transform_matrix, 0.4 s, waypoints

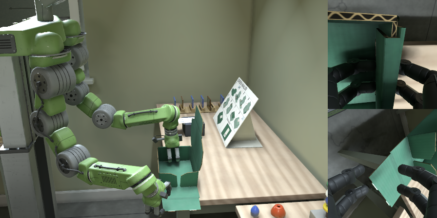R 431 -266 825, 27 61 -75, 39 64 66, 51, tips 18 -35 143, 18 32 141, -18 32 141, -18 -32 140. L 516 127 787, 8 13 -99, 1 99 13, 6, tips 18 6 124, 18 -16 125, -18 -16 125, -18 5 128. Base. Camera 373 -1387 1599, 6 94 -34, 100 -7 -2
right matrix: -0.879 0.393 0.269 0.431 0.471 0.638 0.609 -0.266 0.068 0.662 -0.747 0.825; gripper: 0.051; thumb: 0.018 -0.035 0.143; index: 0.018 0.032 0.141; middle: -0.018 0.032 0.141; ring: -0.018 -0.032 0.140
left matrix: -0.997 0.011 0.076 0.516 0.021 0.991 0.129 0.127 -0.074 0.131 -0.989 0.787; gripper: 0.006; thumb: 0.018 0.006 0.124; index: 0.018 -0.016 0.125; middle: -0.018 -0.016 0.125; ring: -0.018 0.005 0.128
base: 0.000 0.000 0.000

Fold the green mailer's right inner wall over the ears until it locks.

right matrix: -0.919 0.095 0.383 0.390 0.373 0.523 0.766 -0.269 -0.128 0.847 -0.516 0.762; gripper: 0.064; thumb: 0.018 -0.040 0.142; index: 0.018 0.040 0.142; middle: -0.018 0.040 0.142; ring: -0.018 -0.040 0.142
left matrix: -0.998 0.016 0.054 0.511 0.023 0.990 0.137 0.128 -0.051 0.138 -0.989 0.773; gripper: 0.000; thumb: 0.018 0.004 0.124; index: 0.018 -0.008 0.123; middle: -0.018 -0.002 0.121; ring: -0.018 -0.016 0.116
